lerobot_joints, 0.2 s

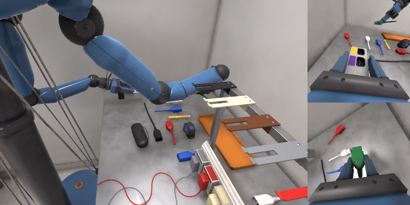R joints 33 35 67 38 -97 124, 632 -412 924, 37 48 -79, 54 -81 -24, 34. L joints -19 -11 105 52 -36 122, 492 -31 893, 64 -70 -32, -75 -67 -4, 59. Torso joints 681. Base. Camera -264 -654 1441, 71 43 -56, 53 -85 1
{"right_j1.pos": 33.0, "right_j2.pos": 35.4, "right_j3.pos": 66.6, "right_j4.pos": 37.8, "right_j5.pos": -96.6, "right_j6.pos": 124.0, "right_grip.pos": 36, "left_j1.pos": -18.7, "left_j2.pos": -11.4, "left_j3.pos": 104.7, "left_j4.pos": 51.6, "left_j5.pos": -35.8, "left_j6.pos": 122.3, "left_grip.pos": 63, "t1.pos": 681.5, "forward.pos": 0.0, "left.pos": 0.0, "turn_left.pos": 0.0}

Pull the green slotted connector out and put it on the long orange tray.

{"right_j1.pos": 36.1, "right_j2.pos": 33.9, "right_j3.pos": 66.9, "right_j4.pos": 39.2, "right_j5.pos": -95.0, "right_j6.pos": 119.9, "right_grip.pos": 1, "left_j1.pos": -18.7, "left_j2.pos": -13.1, "left_j3.pos": 101.8, "left_j4.pos": 56.8, "left_j5.pos": -33.4, "left_j6.pos": 118.1, "left_grip.pos": 52, "t1.pos": 681.6, "forward.pos": 0.1, "left.pos": -0.1, "turn_left.pos": 0.0}
